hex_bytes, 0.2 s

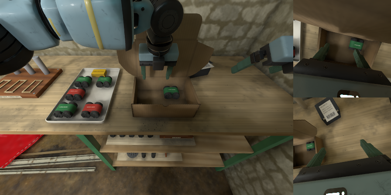R 334 191 302, 0 82 57, 100 0 0, 110. L 35 250 352, 1 96 27, 100 -1 -1, 77. Base. Head 3 46. Camera 1195, 0 72 69, 100 0 0

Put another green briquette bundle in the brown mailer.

8008008008008008000007FA5478048008008004D8800800800800800
